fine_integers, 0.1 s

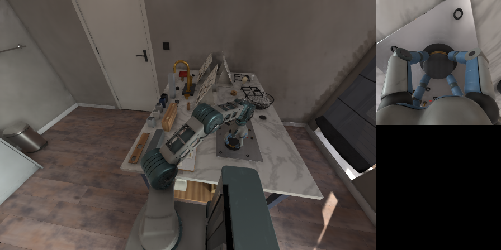R -280 -512 899, 0 0 -100, 31 -95 0, 68, tips 0 -43 157, 43 0 157, 0 44 157, -44 0 157. Base. Head -83 43. Camera -50 80 1565, 9 -72 -68, -99 -12 0
-28033,-51179,89940,-31012,-4906,7,6784,0,-4315,15740,4316,0,15720,0,4369,15747,-4386,0,15737,0,0,0,-14478,7516

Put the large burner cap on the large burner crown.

-28016,-51180,89982,-31017,-4914,13,7427,0,-4760,15737,4765,0,15720,0,4814,15751,-4828,0,15744,0,0,0,-14460,7518
